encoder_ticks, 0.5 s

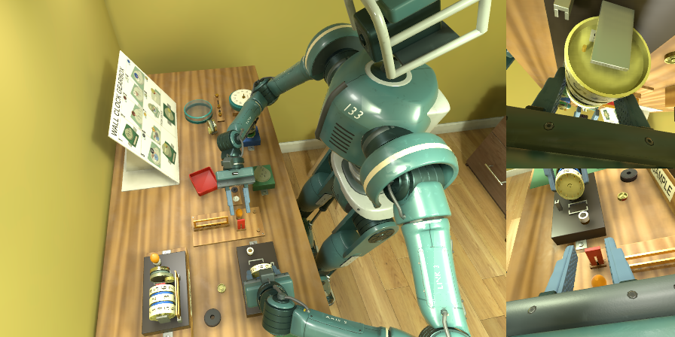R joints 33 29 -58 106 -99 49 -43, 378 62 90, -1 87 -50, 100 1 0, 36. L joints 10 71 -30 110 -72 63 106, 349 251 70, -1 -68 -73, 100 1 -2, 57. Torso joints 464. Base. Camera 448 543 912, -13 -60 -79, -98 19 2
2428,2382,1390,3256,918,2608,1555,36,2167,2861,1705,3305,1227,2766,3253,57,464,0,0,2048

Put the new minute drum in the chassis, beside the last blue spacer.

2428,2382,1391,3256,919,2608,1555,36,2025,2957,1755,3376,1259,2545,3104,52,464,0,0,2048
